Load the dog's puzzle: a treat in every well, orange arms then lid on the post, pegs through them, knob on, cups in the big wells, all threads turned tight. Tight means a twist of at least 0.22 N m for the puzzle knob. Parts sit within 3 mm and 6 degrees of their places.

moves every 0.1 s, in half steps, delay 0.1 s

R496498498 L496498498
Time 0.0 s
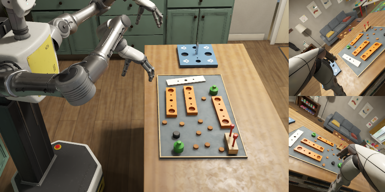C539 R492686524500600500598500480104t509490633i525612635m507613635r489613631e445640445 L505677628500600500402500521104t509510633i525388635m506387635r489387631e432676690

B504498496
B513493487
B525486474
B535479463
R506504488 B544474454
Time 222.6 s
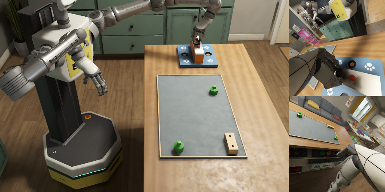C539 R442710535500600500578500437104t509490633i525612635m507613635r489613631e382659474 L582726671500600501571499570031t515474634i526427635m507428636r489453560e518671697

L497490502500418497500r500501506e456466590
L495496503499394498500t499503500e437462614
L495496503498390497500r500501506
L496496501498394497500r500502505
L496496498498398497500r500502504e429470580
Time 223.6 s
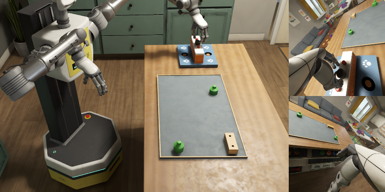C539 R442710535500600500578500437104t509490633i525612635m507613635r489613631e382659474 L582725672499600503425497567044t514479634i526420635m507419635r489456571e490658734

L497498495499420496500
L498498497499418496500
L498498497499412496500
L497498500500404497500e531486461
L498498497502398496500
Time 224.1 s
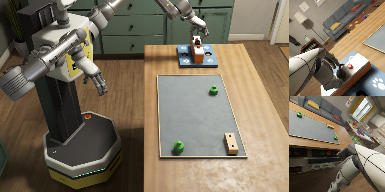C539 R442710535500600500578500437104t509490633i525612635m507613635r489613631e382659474 L582725672499600501400499497044t514479634i526420635m507419635r489456571e492656731

L499496498502392496500
L499498498503390498500e558474409
L499498498503390498500
L498496497503390498500e557480390
L497498500502390499500
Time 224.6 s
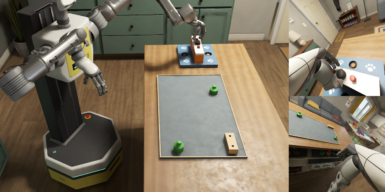C539 R442710535500600500578500437104t509490633i525612635m507613635r489613631e382659474 L582725672501600500445500416044t514479634i526420635m507419635r489456571e504651711

L497496500503392500500
L497498500503392500500e546510393
L498498497503390500500
L499498498503390500500
L497500500503398500500e533534405
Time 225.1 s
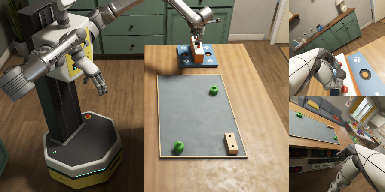C539 R442710535500600500578500437104t509490633i525612635m507613635r489613631e382659474 L582725672500600501537501407044t514479634i526420635m507419635r489456571e515654688

L497500500502434499500
L496496498502472499500
L496496501
hold
L498500501t500499500i500502500m500502500
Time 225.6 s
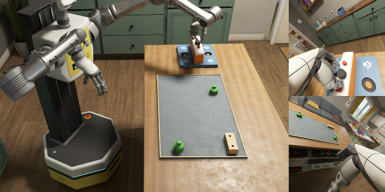C539 R442710535500600500578500437104t509490633i525612635m507613635r489613631e382659474 L582725672500600502563501422044t514479634i526420635m507419635r489456571e517656680

L498512501498500501500t501495500i500505500m500506500
L498522504496500501500t501492500i500508500m500509500
L498518504t502490500i500505500m500505500
Lt500497500i500505500m500506500
Li500501500m500501500
